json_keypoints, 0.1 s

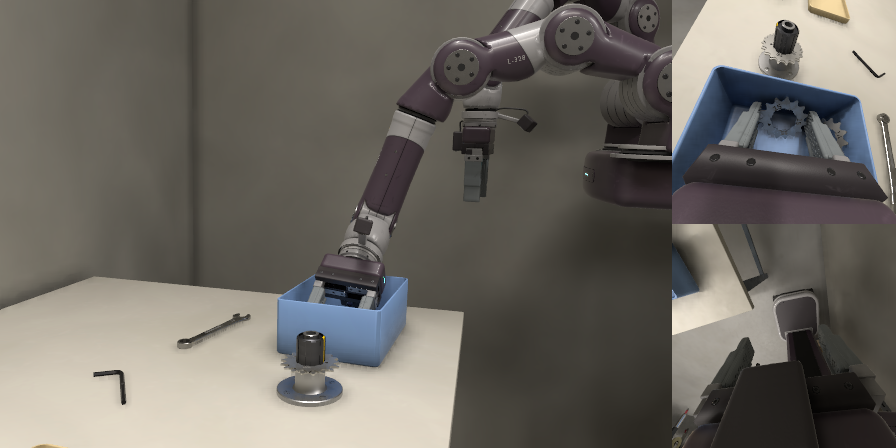R 344 68 207, 0 0 -100, 0 -100 0, 94. L 483 459 34, 2 79 -61, 100 3 8, 62. Camera 206 1208 308, 34 -93 -15, -94 -35 3
{"right": {"points": [343.8, 67.8, 326.8, 343.6, 124.6, 206.7, 343.6, 10.6, 206.9]}, "left": {"points": [480.4, 363.8, 106.9, 523.7, 460.3, 37.0, 441.9, 457.7, 30.8]}}

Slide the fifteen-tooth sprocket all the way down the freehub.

{"right": {"points": [343.6, 67.7, 326.8, 343.5, 124.6, 206.8, 343.5, 10.6, 206.9]}, "left": {"points": [481.4, 361.3, 118.2, 519.1, 456.4, 45.8, 446.7, 454.0, 41.3]}}
